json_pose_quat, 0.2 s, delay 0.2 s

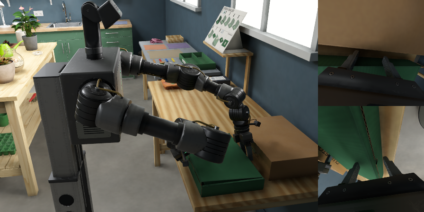R 430 28 884, 42 46 -78, -86 -7 -50, 70. L 696 51 860, 19 -24 -95, 4 -97 25, 70. Base. Camera 222 -1112 1658, 5 91 -41, 100 -7 -2
{"right": {"position": [0.430, 0.028, 0.884], "rotation": [0.329, -0.732, 0.596, -0.018], "gripper": 0.070}, "left": {"position": [0.696, 0.051, 0.860], "rotation": [0.126, 0.987, 0.029, 0.091], "gripper": 0.070}, "base": [0.000, 0.000, 0.000]}

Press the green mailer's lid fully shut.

{"right": {"position": [0.430, 0.027, 0.872], "rotation": [0.328, -0.732, 0.597, -0.018]}, "base": [0.000, 0.000, -0.001]}
